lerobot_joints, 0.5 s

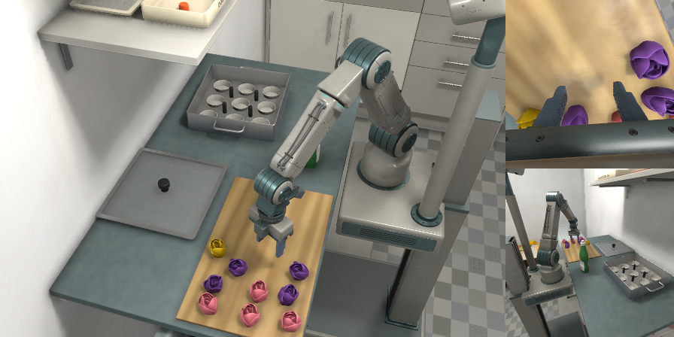R joints -56 26 2 104 -2 50 0, 327 418 1054, 1 0 -100, -86 51 -1, 59. Torso joints 598. Base. Camera 157 1192 2118, 19 -68 -70, -96 -26 0
{"j1.pos": -55.9, "j2.pos": 26.2, "j3.pos": 2.2, "j4.pos": 103.7, "j5.pos": -1.8, "j6.pos": 49.6, "j7.pos": -0.4, "grip.pos": 53, "t1.pos": 598.0, "forward.pos": 0.0, "left.pos": 0.0, "turn_left.pos": 0.0}

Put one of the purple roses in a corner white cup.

{"j1.pos": -54.2, "j2.pos": 36.5, "j3.pos": 0.4, "j4.pos": 85.5, "j5.pos": -0.7, "j6.pos": 57.5, "j7.pos": -4.5, "grip.pos": 53, "t1.pos": 597.9, "forward.pos": 0.0, "left.pos": 0.0, "turn_left.pos": 0.0}
